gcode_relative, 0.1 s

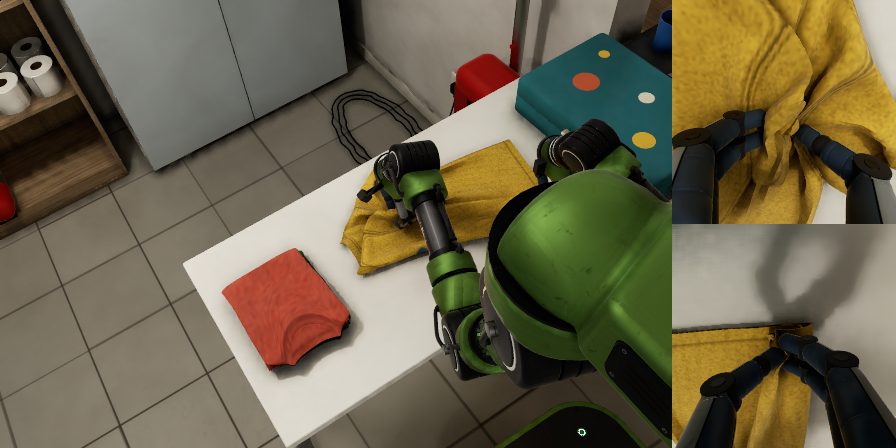R 457 -190 35, 0 0 -100, -98 20 0, 0, tips 0 -7 146, 12 4 148, -12 4 147. L 616 71 19, 0 0 -100, 100 -2 0, 26, tips 0 19 142, 12 -24 145, -12 -24 145. Base. Camera -92 488 1136, 55 -22 -81, -51 -85 -12

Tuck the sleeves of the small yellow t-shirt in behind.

T1 G91 G1 X-1.1 Y-0.3 Z-0.1
T2 G91 G1 X-1.2 Y-0.1 Z0.3 A0.0 B0.0 C0.0 S26.5
T2 M100 (thumb) 0.0 1.0 0.9
